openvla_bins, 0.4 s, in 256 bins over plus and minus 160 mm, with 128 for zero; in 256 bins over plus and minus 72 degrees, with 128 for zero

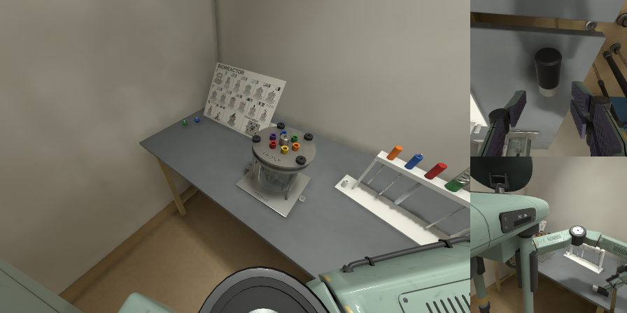R 560 383 294, -46 36 81, -58 58 -58, 59. Base. Head 22 45. Camera 1352, 0 -71 -70

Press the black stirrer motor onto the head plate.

126 140 143 127 127 128 125 128 128 128 128 128
